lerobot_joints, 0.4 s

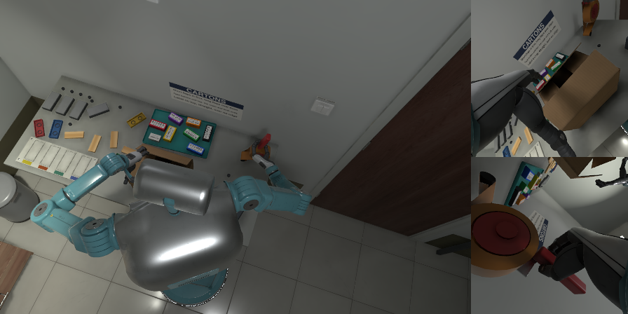R joints -18 52 -27 68 42 60 -72, 363 -491 219, 90 -43 0, 42 89 16, 16, tips 16 31 124, 21 62 125, 5 61 125. L joints 45 43 -64 124 46 -73 27, 365 111 314, -9 9 -99, -71 69 12, 96, tips 15 37 106, 21 -130 107, 4 -131 108. Torso joints 524. Base. Camera -273 -7 1758, 36 -20 -91, -32 -94 8
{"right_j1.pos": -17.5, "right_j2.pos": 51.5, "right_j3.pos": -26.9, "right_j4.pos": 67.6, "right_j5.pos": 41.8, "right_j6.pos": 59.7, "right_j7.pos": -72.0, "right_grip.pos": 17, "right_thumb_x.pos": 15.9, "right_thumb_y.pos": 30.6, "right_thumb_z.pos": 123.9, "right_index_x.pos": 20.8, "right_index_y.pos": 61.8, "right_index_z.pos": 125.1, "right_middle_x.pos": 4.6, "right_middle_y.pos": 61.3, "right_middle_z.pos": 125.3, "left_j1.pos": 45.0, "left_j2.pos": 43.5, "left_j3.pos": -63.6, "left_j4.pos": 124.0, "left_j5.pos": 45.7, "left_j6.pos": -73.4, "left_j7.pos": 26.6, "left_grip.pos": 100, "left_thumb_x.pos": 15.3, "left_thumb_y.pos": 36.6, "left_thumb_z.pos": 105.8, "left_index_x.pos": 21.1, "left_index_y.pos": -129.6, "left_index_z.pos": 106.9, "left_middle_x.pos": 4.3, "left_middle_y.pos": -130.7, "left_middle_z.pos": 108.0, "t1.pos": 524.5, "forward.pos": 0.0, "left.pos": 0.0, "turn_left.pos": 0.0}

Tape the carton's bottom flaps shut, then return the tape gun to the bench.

{"right_j1.pos": -38.8, "right_j2.pos": 65.8, "right_j3.pos": -11.4, "right_j4.pos": 93.6, "right_j5.pos": 59.0, "right_j6.pos": 54.2, "right_j7.pos": -83.1, "right_grip.pos": 1, "right_thumb_x.pos": 15.0, "right_thumb_y.pos": 57.5, "right_thumb_z.pos": 112.9, "right_index_x.pos": 20.0, "right_index_y.pos": 43.9, "right_index_z.pos": 118.0, "right_middle_x.pos": 4.8, "right_middle_y.pos": 52.0, "right_middle_z.pos": 121.2, "left_j1.pos": 45.1, "left_j2.pos": 43.6, "left_j3.pos": -63.6, "left_j4.pos": 124.2, "left_j5.pos": 45.8, "left_j6.pos": -73.4, "left_j7.pos": 26.7, "left_grip.pos": 100, "left_thumb_x.pos": 15.5, "left_thumb_y.pos": 36.2, "left_thumb_z.pos": 105.8, "left_index_x.pos": 20.6, "left_index_y.pos": -129.2, "left_index_z.pos": 107.5, "left_middle_x.pos": 4.6, "left_middle_y.pos": -130.3, "left_middle_z.pos": 108.5, "t1.pos": 523.9, "forward.pos": 0.0, "left.pos": 0.1, "turn_left.pos": 0.0}
